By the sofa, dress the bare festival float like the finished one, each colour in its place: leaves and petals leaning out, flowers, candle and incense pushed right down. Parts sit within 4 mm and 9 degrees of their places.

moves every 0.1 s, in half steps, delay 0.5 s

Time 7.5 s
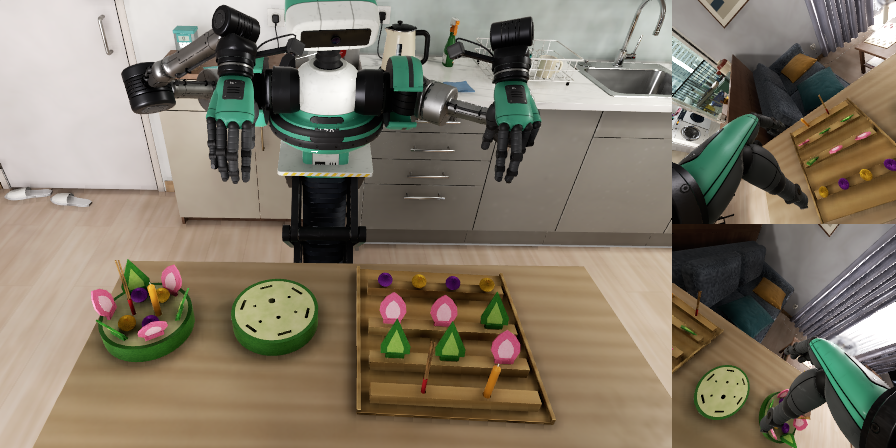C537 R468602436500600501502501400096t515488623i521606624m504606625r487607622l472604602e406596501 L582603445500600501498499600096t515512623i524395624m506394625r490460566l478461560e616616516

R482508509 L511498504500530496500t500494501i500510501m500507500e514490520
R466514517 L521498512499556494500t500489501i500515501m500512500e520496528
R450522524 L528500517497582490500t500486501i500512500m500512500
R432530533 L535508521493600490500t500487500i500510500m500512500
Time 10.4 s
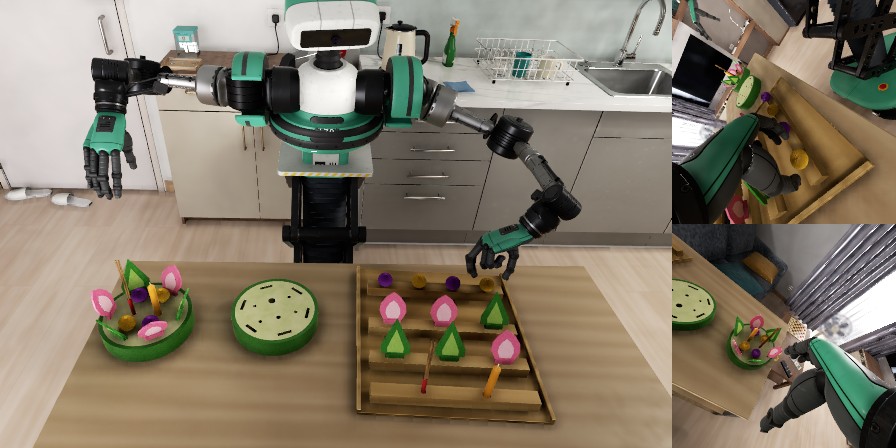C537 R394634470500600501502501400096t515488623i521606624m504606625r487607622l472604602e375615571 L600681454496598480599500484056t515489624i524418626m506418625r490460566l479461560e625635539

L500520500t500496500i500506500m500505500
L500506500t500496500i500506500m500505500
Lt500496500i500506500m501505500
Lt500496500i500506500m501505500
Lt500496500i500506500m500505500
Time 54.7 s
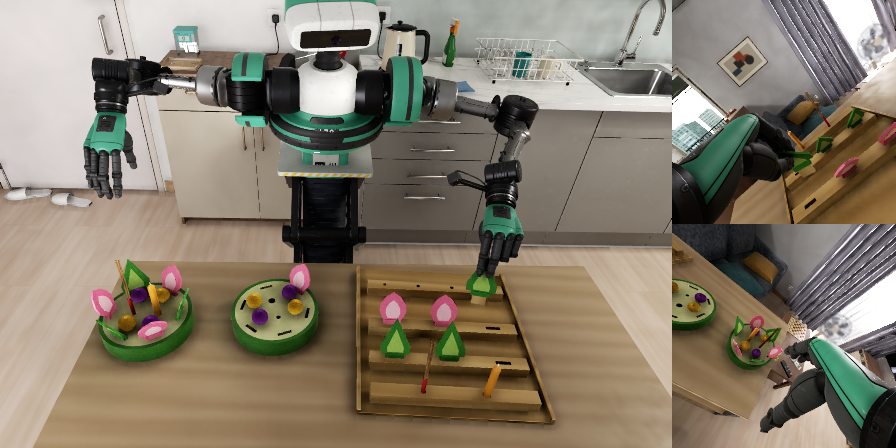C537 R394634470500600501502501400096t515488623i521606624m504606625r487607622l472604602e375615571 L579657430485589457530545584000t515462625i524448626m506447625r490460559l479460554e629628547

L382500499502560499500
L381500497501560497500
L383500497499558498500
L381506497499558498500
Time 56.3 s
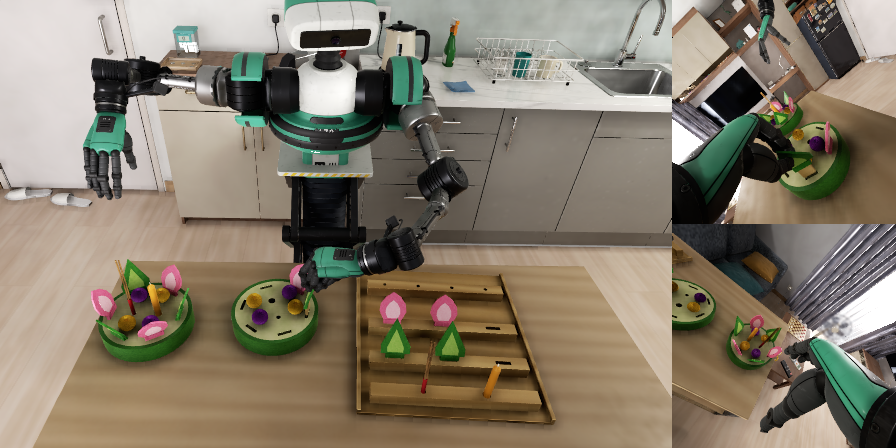C537 R394634470500600501502501400096t515488623i521606624m504606625r487607622l472604602e375615571 L499671430460591506590541487000t515463624i524448626m506447625r490459558l478459552e574645495

L503504496503498505500
L503506496505498506500
L503506496506498508500
L501506497503500507500
L502506499502500504500
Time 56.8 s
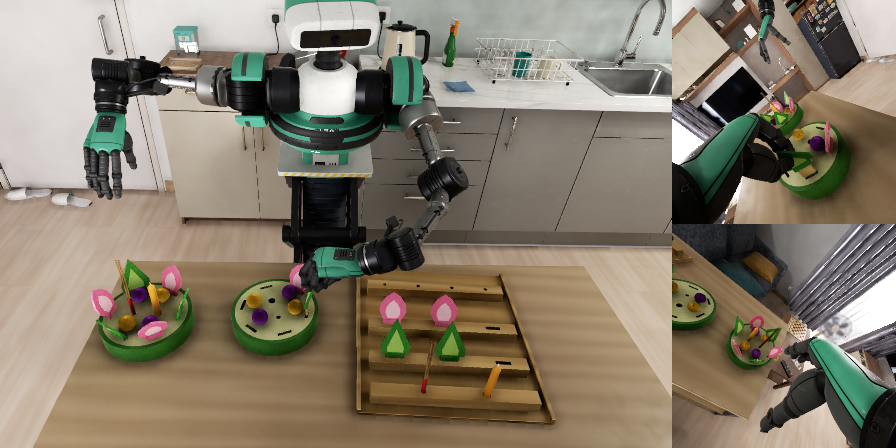C537 R394634470500600501502501400096t515488623i521606624m504606625r487607622l472604602e375615571 L499671429459591506590541488000t515463624i524448626m506447625r490459558l478459552e574645495

L500508500
L500514500
L500512500
hold
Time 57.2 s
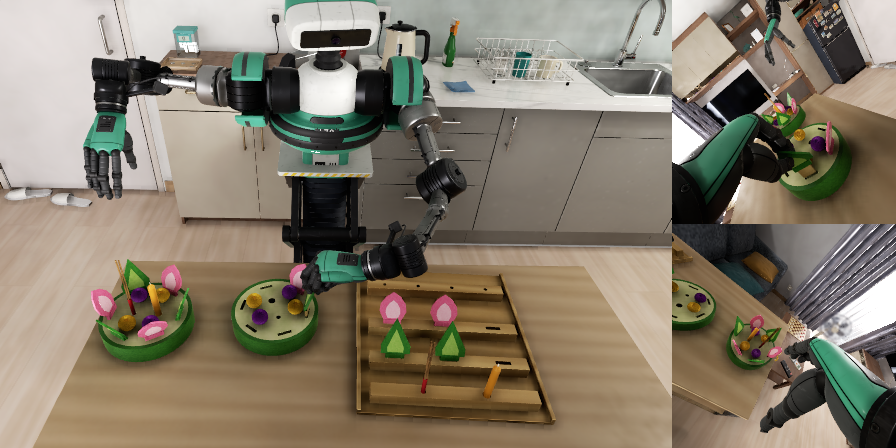C537 R394634470500600501502501400096t515488623i521606624m504606625r487607622l472604602e375615571 L500672429455589509588546490000t515463624i524448626m506447625r490459558l478459552e573646495

L500500500
hold
hold
L500508500t500496499i500502499m500502499
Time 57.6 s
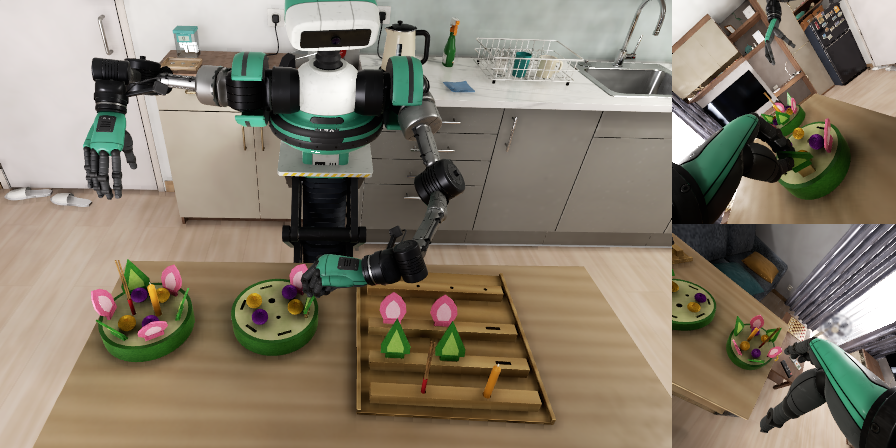C537 R394634470500600501502501400096t515488623i521606624m504606625r487607622l472604602e375615571 L500675429454588509588547490000t515463624i524448626m506447625r490459558l478459552e572647495

L500518500t501500500i500501500m500501500
L500522500t500501500i500499500m500499500
L500520500t500502500i500498500m500498500
L501512502t500502500i500497500m500497500
L501506502t500503500i500497500m500497500
Lt500504500i500493500m500494500r500500502l500501502
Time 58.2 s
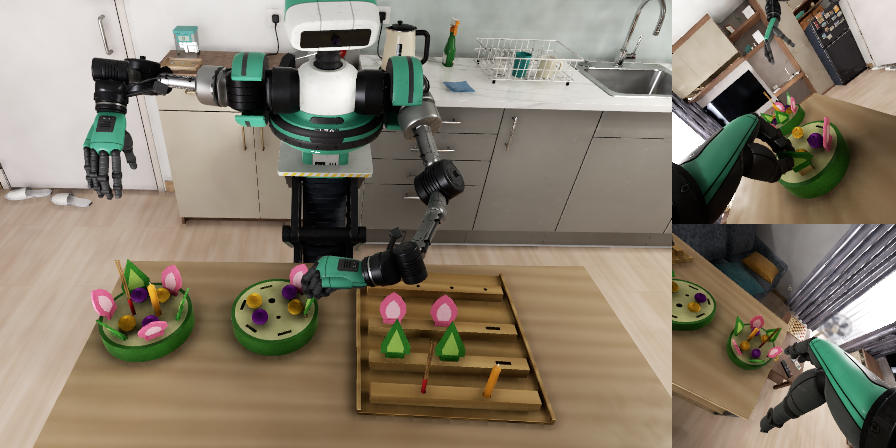C537 R394634470500600501502501400096t515488623i521606624m504606625r487607622l472604602e375615571 L500676429454588509588547490001t515463624i524448626m506447625r490459558l478459552e572648495

Lt500501500r500501504l501502503
Ll501503503
L502496499t500500499m500498500l501502503
L506484499t500504500i500495500m500495500r500500502l500500502
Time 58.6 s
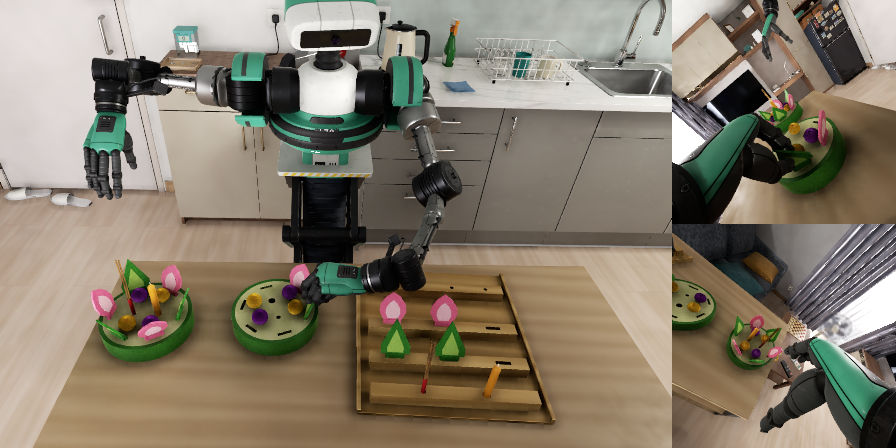C537 R394634470500600501502501400096t515488623i521606624m504606625r487607622l472604602e375615571 L499679429454588509588547490005t515465625i524445626m506445626r490459558l478459552e571649496

L513468498r500500502l500500502
L519450498r500500502
L524442499499500498500t500502500r500500502l500500502
L526456508499508494500r500500502
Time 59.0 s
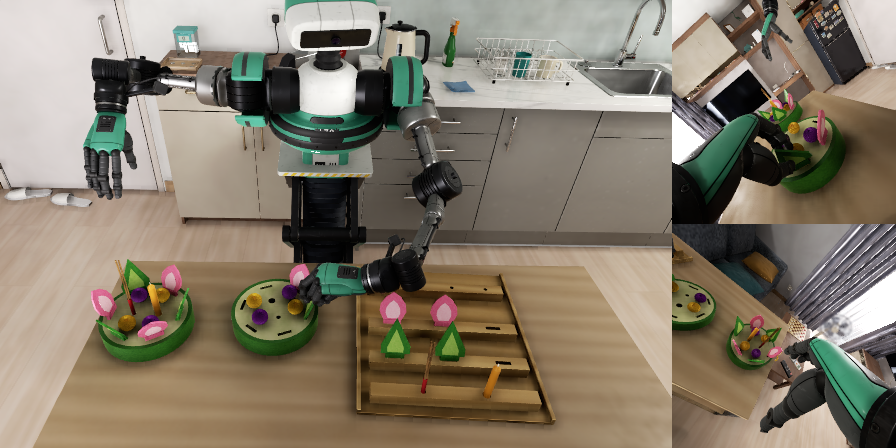C537 R394634470500600501502501400096t515488623i521606624m504606625r487607622l472604602e375615571 L500680429454588509588546490013t515467625i524439626m506440626r490460561l479461555e571648496

L532478520498520487500r500500502
L551492536492540475500l500499501
L575496546487558464500e509452487
L595496550480570459500e516450488
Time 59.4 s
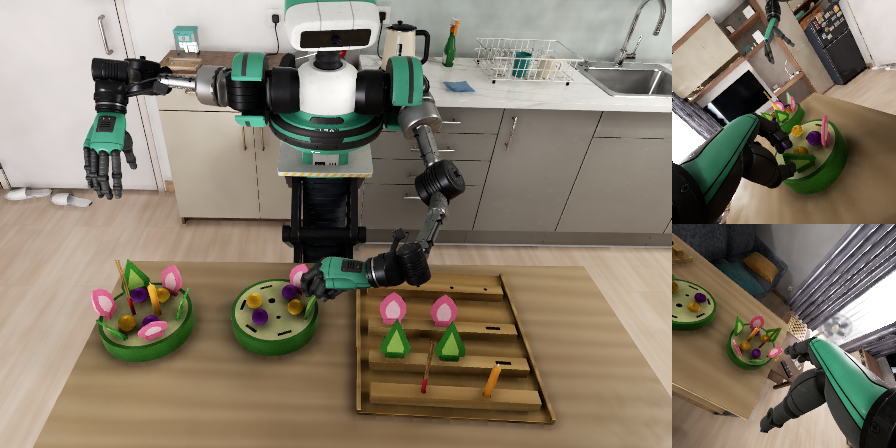C537 R394634470500600501502501400096t515488623i521606624m504606625r487607622l472604602e375615571 L502672428454589509588546490021t515471625i524435626m506435626r490460564l479462558e574646495

L605496547473576458500e526456494
L611496537467578460500e546448502
L614498525463578465500e565434511
L619500511459578471500e580424523
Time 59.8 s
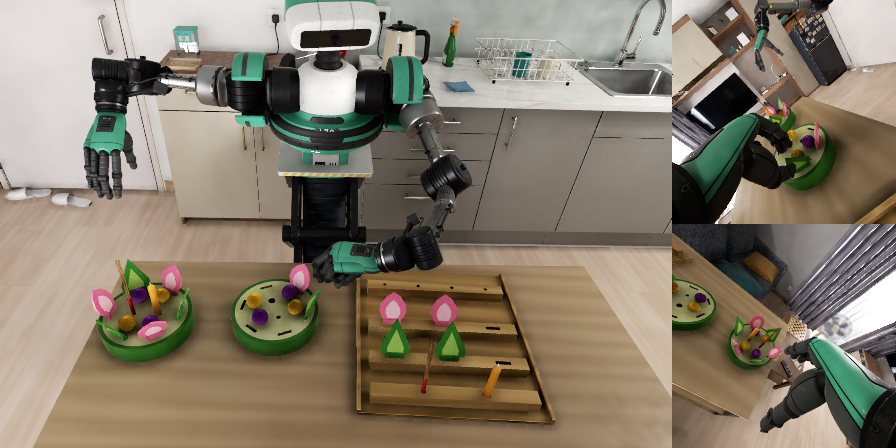C537 R394635470500600501502501400096t515488623i521606624m504606625r487607622l472604602e375615571 L512668434469594513589534471022t515472624i524434626m506435626r490460566l478461559e576639493

L623502501456578477500e586430536
L619514489456574483500e586456549
L607526482460566491500e577484554
L580530481471550496500
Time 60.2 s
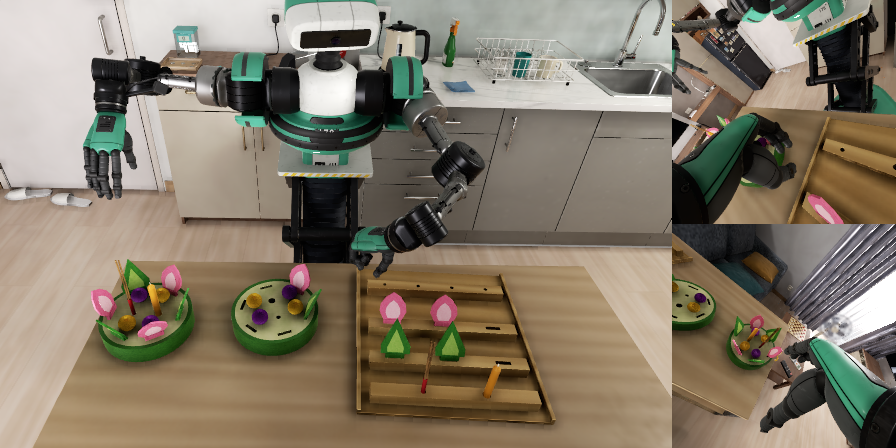C537 R394634470500600501502501400096t515488623i521606624m504606625r487607622l472604602e375615571 L535667442501600499565499424022t515472624i524434626m506435626r490460566l478461559e586628494

L550526485481532498500
L522518491490516498500
L507506497
hold
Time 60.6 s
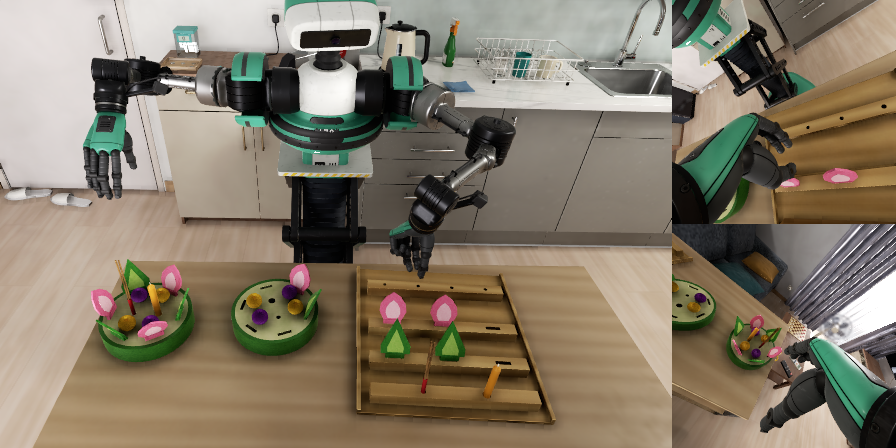C537 R394635470500600501502501400096t515488623i521606624m504606625r487607622l472604602e375615571 L560669440506593465515464408022t515472624i524434626m506435626r490460566l478461559e604619503

hold
L499504494501498502500t500497500i500504500m500503500
L498512483t500495500i500506500m500506500
L498526477i500506500
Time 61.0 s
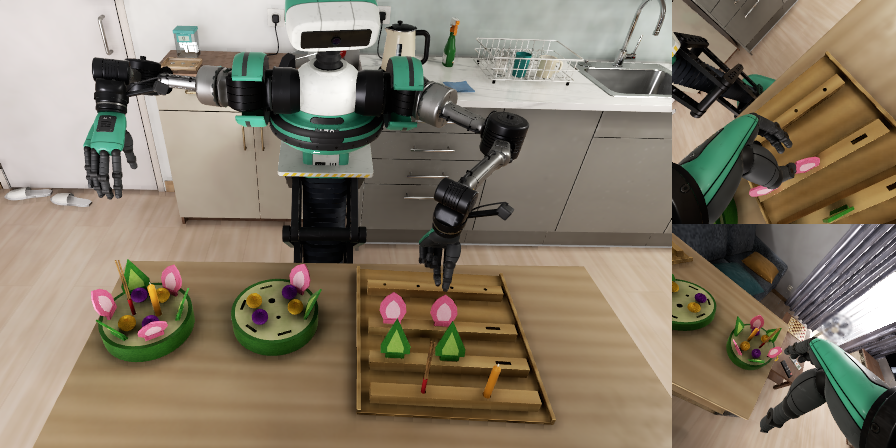C537 R394634470500600501502501400096t515488623i521606624m504606625r487607622l472604602e375615571 L569674437498588453496453412022t515472624i524434626m506435626r490460566l478461559e608620507

L498534477t500496500i499506500m500506500
L500532482t500496500i499506500m500506500
L501522488498500501500t500496500i500506500m500506500
L500512496t500496500i500507499m500506499
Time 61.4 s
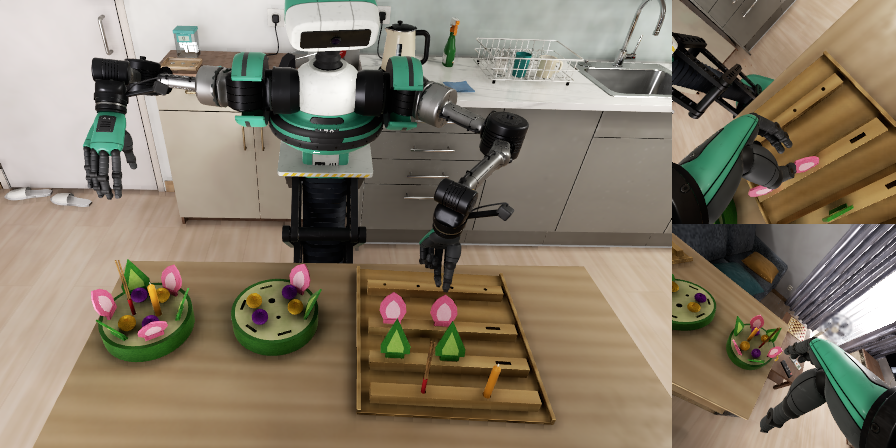C537 R394634470500600501502501400096t515488623i521606624m504606625r487607622l472604602e375615571 L569675436498588453497453412020t515471624i524436626m506436626r490460566l478461559e607620506

Lt500495500m500505499
Lt500499499i500502499m500501499
Lt501494498i499502499m500502499r500500499l501500499
L500496500t501492497i499503499r500500497l501500497
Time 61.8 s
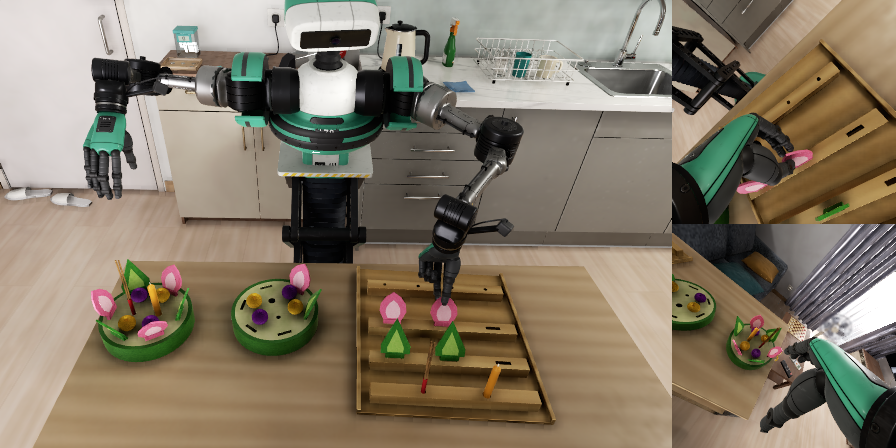C537 R394635470500600501502501400096t515488623i521606624m504606625r487607622l472604602e375615571 L569681431498588453497453412007t515465624i523444626m506444626r490460566l478461559e604623504

L500482500m500503499
L500462500r500500497
L500432500500496500500m500504498r500500497l500500498
L497408499500490500500l500500498
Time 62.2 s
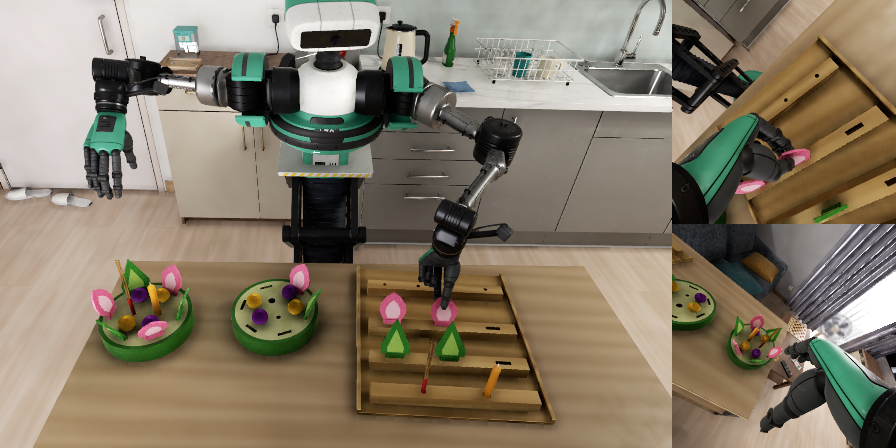C537 R394634470500600501502501400096t515488623i521606624m504606625r487607622l472604602e375615571 L569682431498588453497453412002t515464625i524447625m506447625r490460566l478461559e604623504

L490402498500470500500r500500497l500500498e489460490
L484414494502446499500l500499498e480462487
L478444491502422499500e473476482
L474474488503404501500m499503499r499499498l500499498e470492479
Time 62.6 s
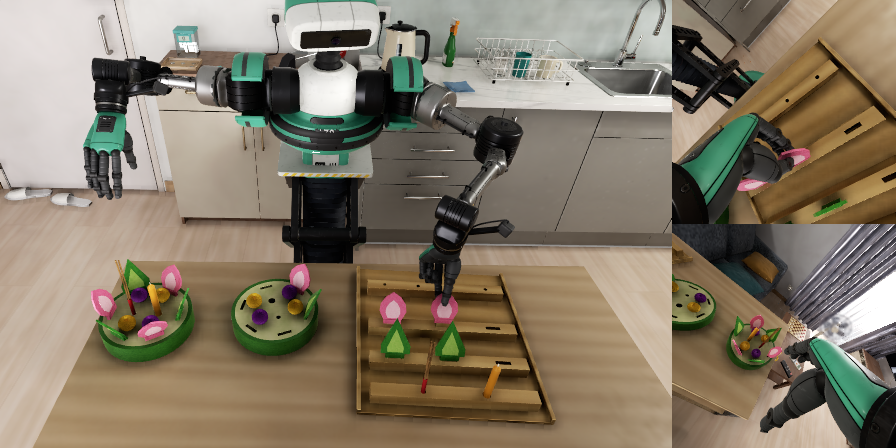C537 R394634470500600501502501400096t515488623i521606624m504606625r487607622l472604602e375615571 L569677431498588453497453412000t515463624i524447626m506447625r490460563l479461557e604621504

L472492484501394502500e474498484
L474498484501390502500e478500486
L474500484501390502500r500498499e482500491
L476498483499390503500e488498493
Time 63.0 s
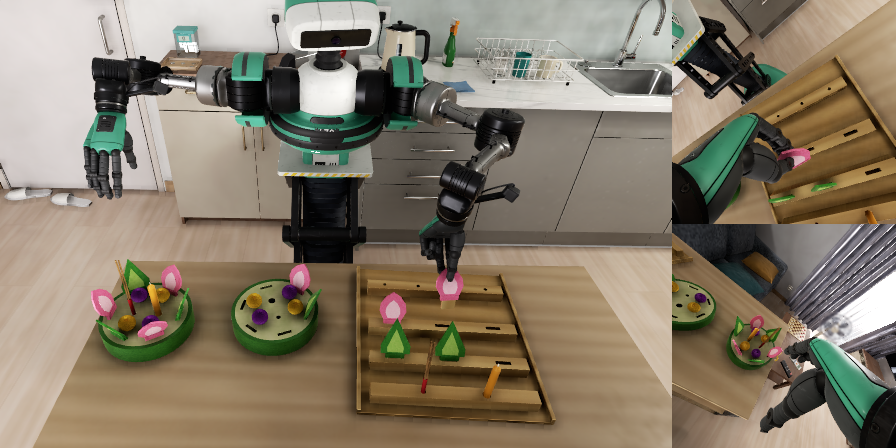C537 R394634470500600501502501400096t515488623i521606624m504606625r487607622l472604602e375615571 L567658430512588455522453414000t515463624i524447626m507447625r491460560l479460554e600614501

L478500482499390503500e491498495
L479500484499390503500e497500499
L481498483497390504500e499498498
L483500484497392504500e503498501
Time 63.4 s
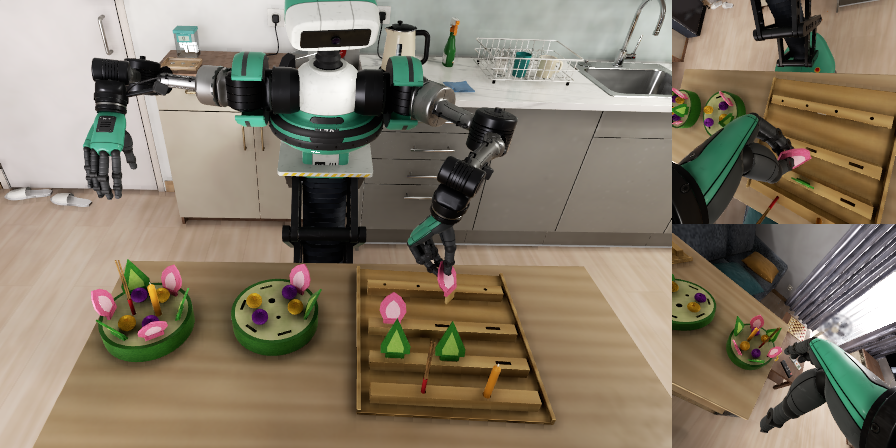C537 R394635470500600501502501400096t515488623i521606624m504606625r487607622l472604602e375615571 L562656428539589477576454453000t515463624i524447626m506447625r490459558l478459552e595613497

L483498484497392504500e504494503
L484500485498392501500e500494500
L485498487498396501500e500494500
L486498489496408502500e504494503
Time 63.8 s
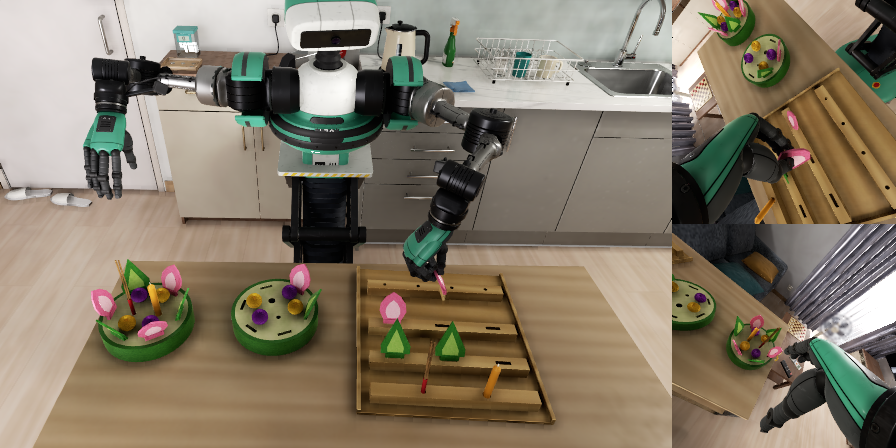C537 R394635470500600501501501400096t515488623i521606624m504606625r487607622l472604602e375615571 L558656425543589511587455522000t515463624i524447626m506447625r490458557l478459552e594613496

L489500492496432502500e504494503
L494502496498456501500
L497500499500478500500
hold
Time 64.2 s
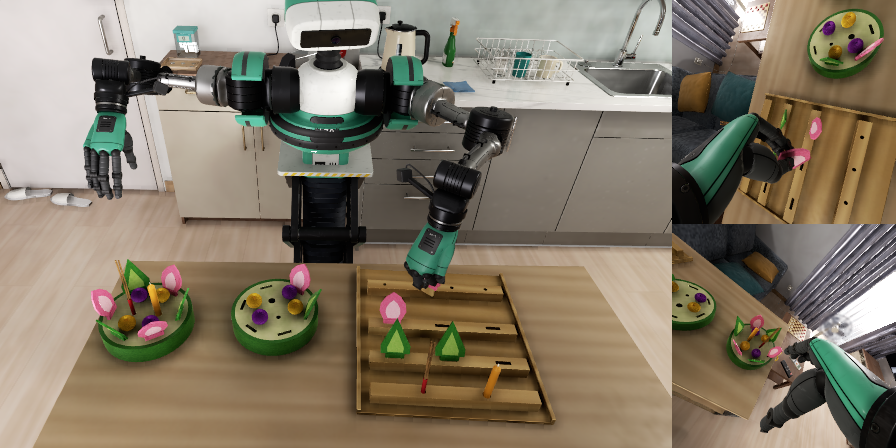C537 R394634470500600501502501400096t515488623i521606624m504606625r487607622l472604602e375615571 L554656423523590537547457577000t515463624i524447626m506447625r490458557l478459552e593612496

hold
hold
B501498495
B502494482
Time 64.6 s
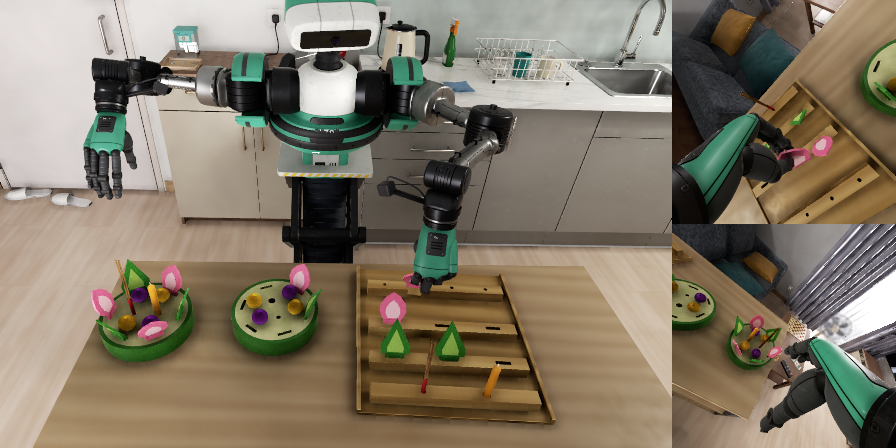C537 R394634470500600501502501400096t515488623i521606624m504606625r487607622l472604602e375615571 L551656422504591542509458590000t515463624i524447626m506447625r490458557l478459552e594611497

B504487465
B505482449
B506478439
B507477436
B507478441
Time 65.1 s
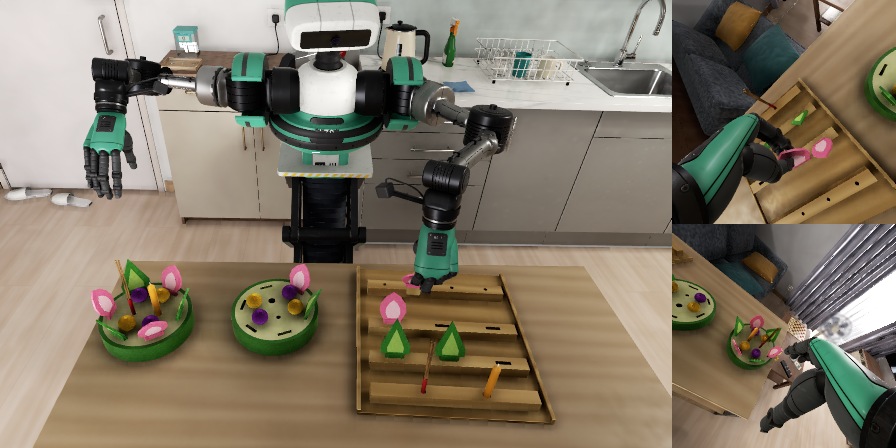C537 R393634471500600501501501400096t515488623i521606624m504606625r487607622l472604602e374615573 L549656421504591542509458590000t515463624i524447626m506447625r490458557l478459552e591611494

B505483452
R504496500500500500500 B503489468
R507496501 B501496486
hold
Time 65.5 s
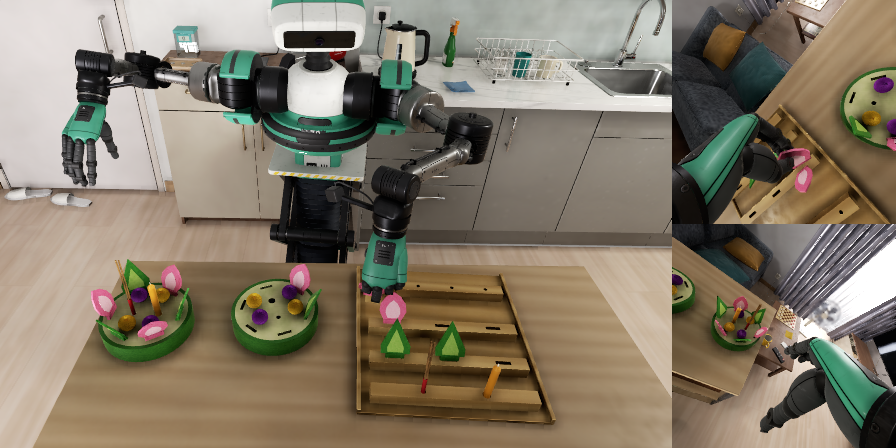C537 R371635487500600501485501401096t515488623i521606624m504606625r487607622l472604602e368615592 L518657413511591541523458588000t515463624i524447626m506447625r490458557l478459552e569611478

hold
hold
hold
hold
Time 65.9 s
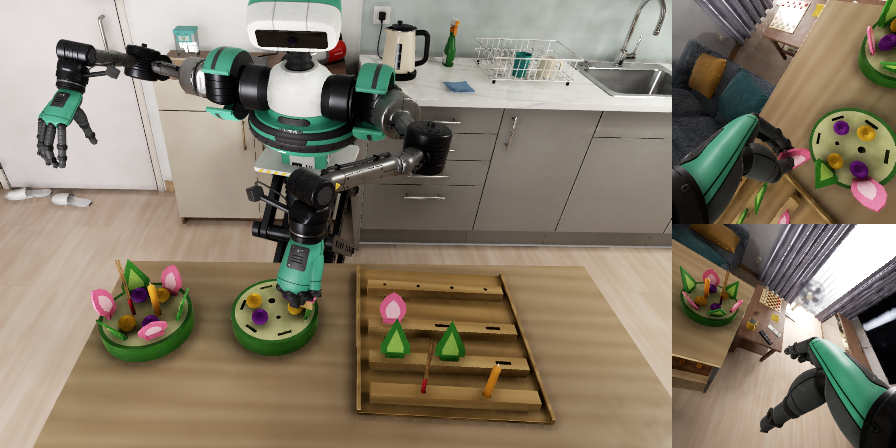C537 R354635502501600501473501404096t515488623i521606624m504606625r487607622l472604602e366615604 L491656411516591539533458584000t515463624i524447626m506447625r490458557l478459552e554611470

hold
L502500499
hold
hold
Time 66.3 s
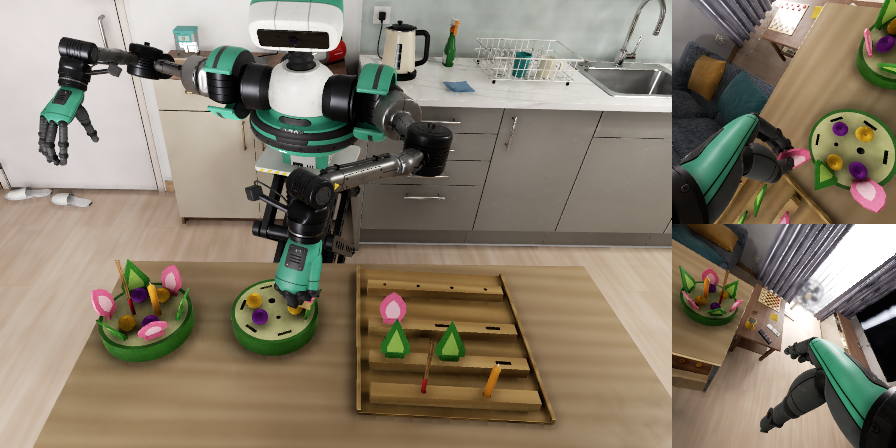C537 R356634501500600501473501404096t515488623i521606624m504606625r487607622l472604602e366615604 L493656411515591539533458584000t515463624i524447626m506447625r490458557l478459552e555611471

L500500500500498500500
L498498501500492500500
L496498500500480500500
L493506499498462501500
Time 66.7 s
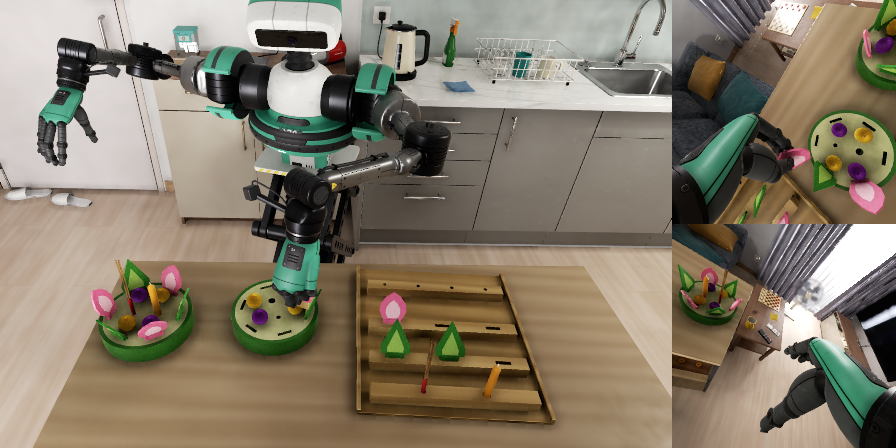C537 R356634502500600501473501404096t515488623i521606624m504606625r487607622l472604602e366615604 L492656411516591539533458584000t515463624i524447626m506447625r490458557l478459552e554611471

L491518500498446501500
L489536501500434500500
L487546500500430500500
L487552500498438501500e487512495
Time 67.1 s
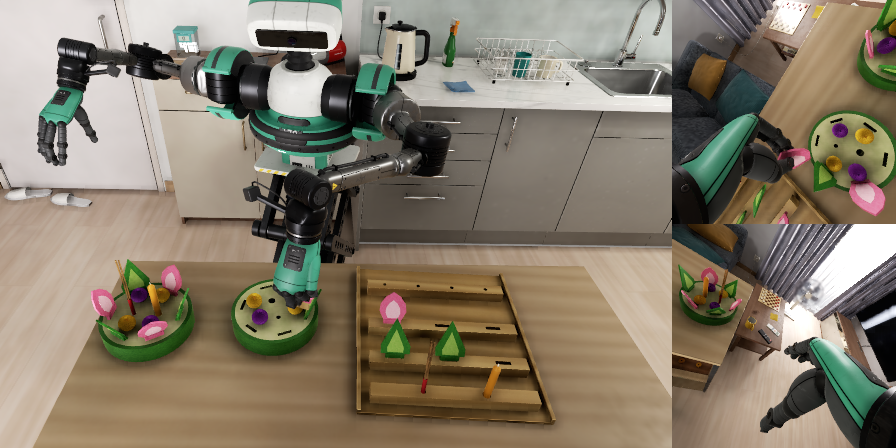C537 R355635502500600501473501404096t515488623i521606624m504606625r487607622l472604602e366615604 L492656411514591540530458586000t515463624i524447626m506447625r490458557l478459552e554611470

L489548501498452501500t500494498
L496538500500472500500
L498524501500488500500
L500510500500496500500
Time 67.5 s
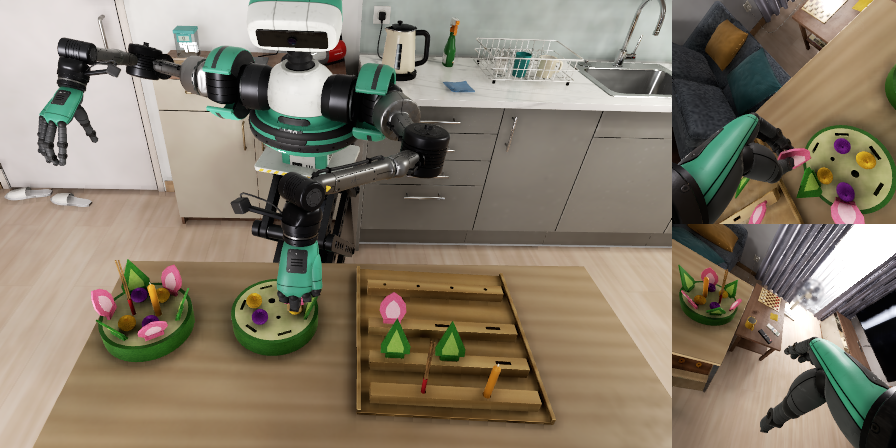C537 R356634502500600501473501404096t515488623i521606624m504606625r487607622l472604602e366615604 L489662411497591541493458591000t515463624i524447626m506447625r490458557l478459552e553613470

hold
hold
hold
L499502503495500498500
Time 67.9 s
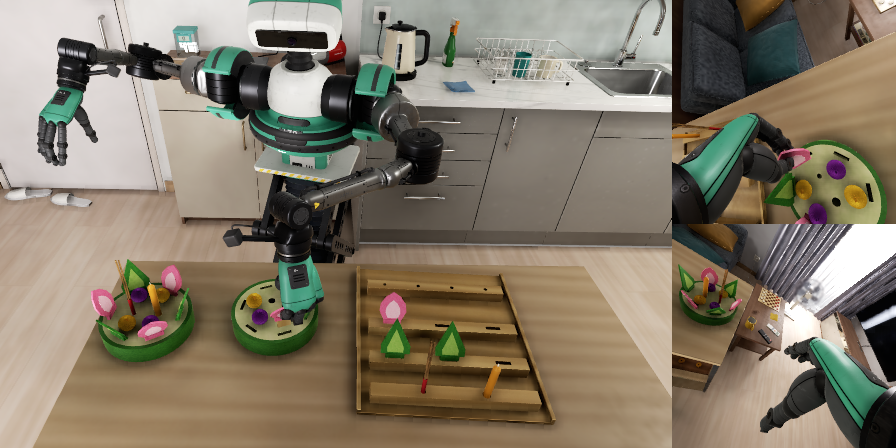C537 R355635502500600501473501404096t515488623i521606624m504606625r487607622l472604602e366615604 L487671410485591538467459585000t515463624i524447626m506447625r490458557l478459552e551616470

L500504504492500497500
L500504504492500497500
L502504504492498497500
L501506502
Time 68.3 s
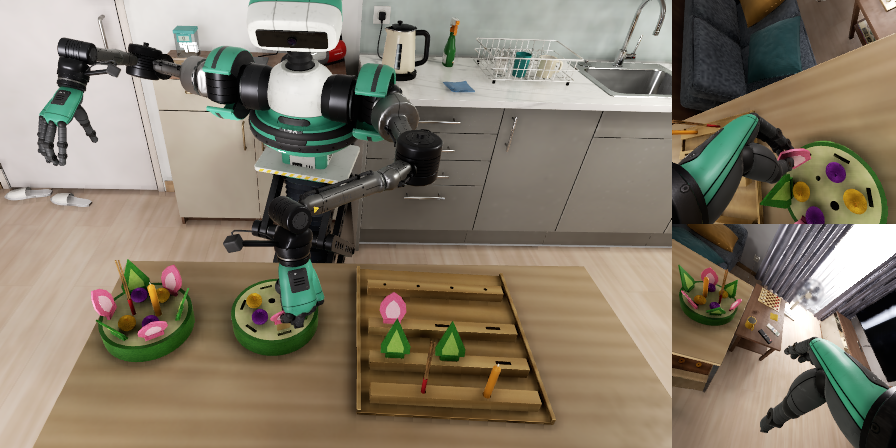C537 R356634502500600501473501404096t515488623i521606624m504606625r487607622l472604602e366615604 L487672411485591538466459585000t515463624i524447626m506447625r490458557l478459552e551616470

L500508500499500498500
L500510500
L500514500
L501510502
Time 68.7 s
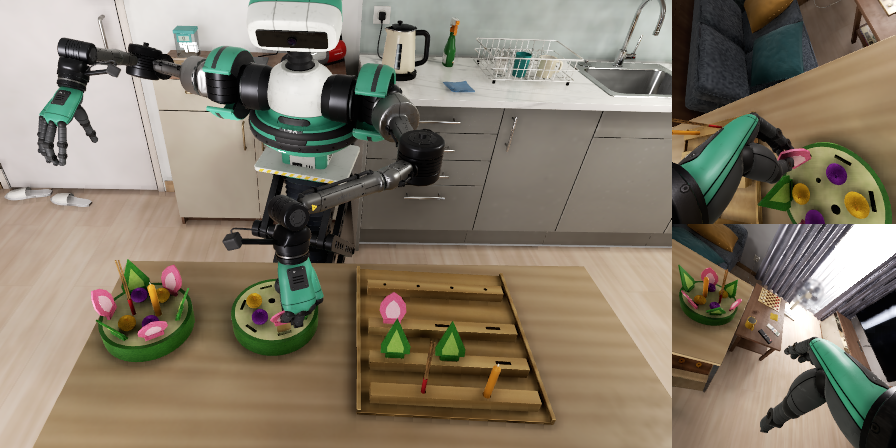C537 R356634502500600501473501404096t515488623i521606624m504606625r487607622l472604602e366615604 L487673411487594533465465587000t515463624i524447626m506447625r490458557l478459552e553616470

hold
hold
hold
L500508500t500497499i500502499m500502499
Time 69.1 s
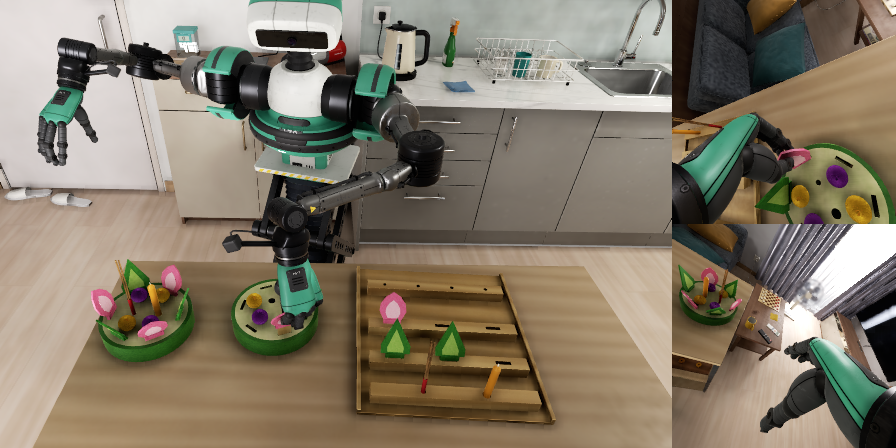C537 R355635501500600501473501404096t515488623i521606624m504606625r487607622l472604602e366615604 L487675411487594532465465587000t515463624i524447626m506447625r490458557l478459552e552617470

L500518500t500499500i500501500m500501500
L500524500t500501500i500499500m500499500
L500520500t500502500i500498500m500498500
L500512500t500502500i500497500m500497500
Lt500503500i500496500m500497500
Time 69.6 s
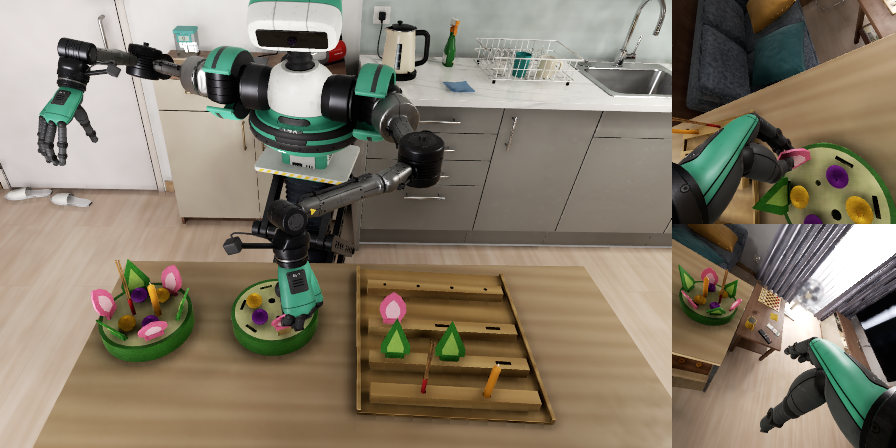C537 R356634502500600501473501404096t515488623i521606624m504606625r487607622l472604602e366615604 L487676411487594532465465587001t515463624i524448625m506447625r490458557l478459552e553617470

L500500500t500503500i500493500m500494500r500502502l500500502
Lt500501500r500502504l500500503
Lm500496500r500503504l500501503
L500496500t500501500i500497500m500497500r500501506
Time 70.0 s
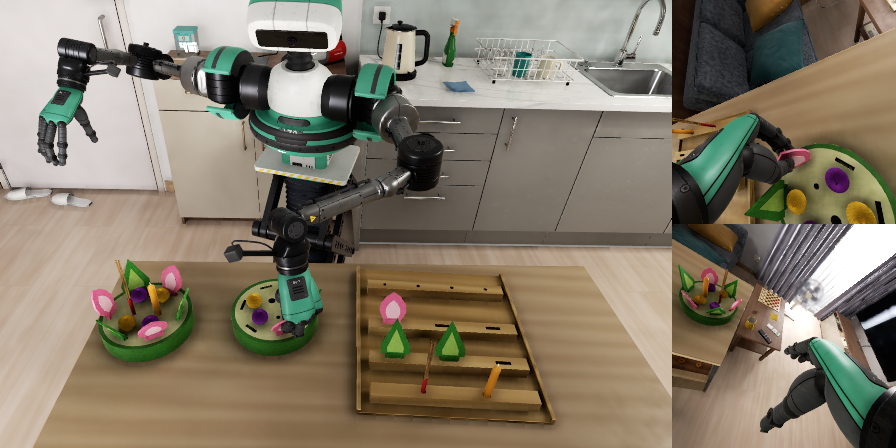C537 R356635501500600501473501404096t515488623i521606624m504606625r487607622l472604602e366615604 L487680411487594532465465587005t515465624i524446625m506446626r490458557l478459552e552619470

L502484495t500505500i500494500m500494500l501502503
L506470488l501501504
L507458488
L507454488500502500500r500500501
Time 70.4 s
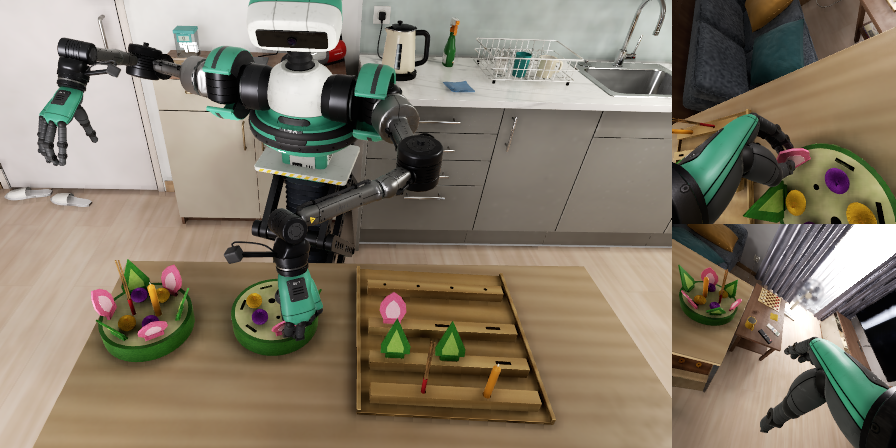C537 R356634502500600501473501404096t515488623i521606624m504606625r487607622l472604602e366615604 L487680411487594532465465587013t515467624i524439625m506440626r490460561l478460555e552619470

L507466492500512500500e505480502
L513484498500526500500
L526496503502552499500
L536500505503578501500
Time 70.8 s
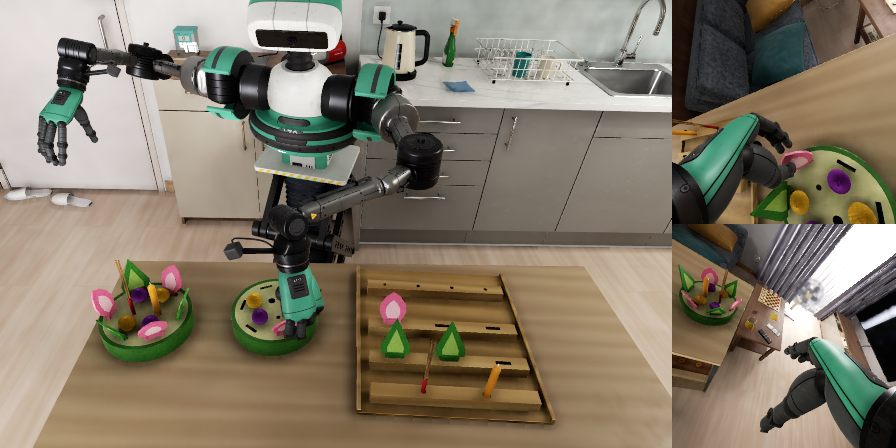C537 R356635502500600501473501404096t515488623i521606624m504606625r487607622l472604602e366615604 L488675409487594532465465587023t515472624i524434625m506434626r490460565l479461559e552617470

L546502507504594500500
L548500508504602498500e542504513
L549500510504606498500e535504512
L549498510504606498500e528506511
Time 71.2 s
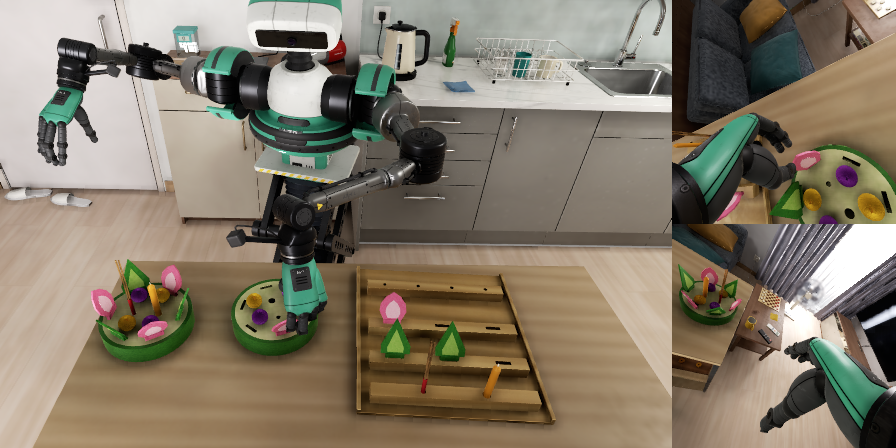C537 R355635502501600501473501404096t515488623i521606624m504606625r487607622l472604602e366615604 L491671409494594535483465592023t515472624i524433625m506434626r490460566l479461559e555615471

L550500511503606496500e519508507
L551500513502606495500e517506507
L552502515502608495500e514506506
L553500514502608495500e514504506
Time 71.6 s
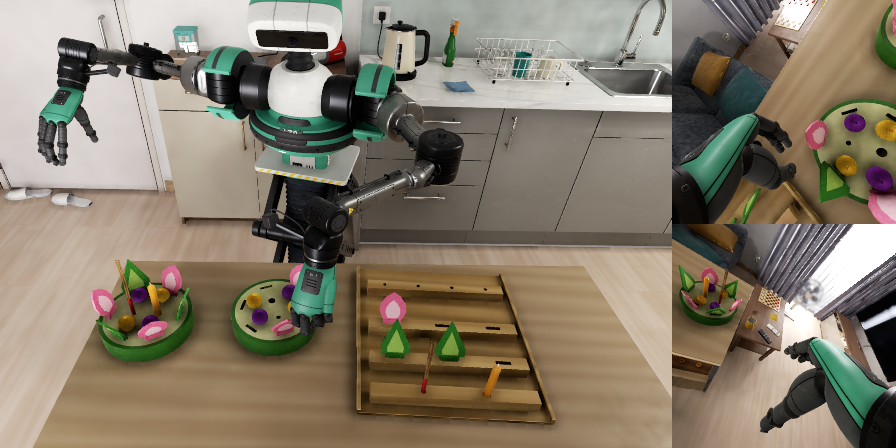C537 R356634501500600501473501404096t515488623i521606624m504606625r487607622l472604602e366615604 L502671410519593532547462580023t515472624i524433625m506434626r490460566l479461559e564617473

L553498514500606496500e513502505
L553500514500606496500e518500509
L556500515500606496500
L558500514497606495500
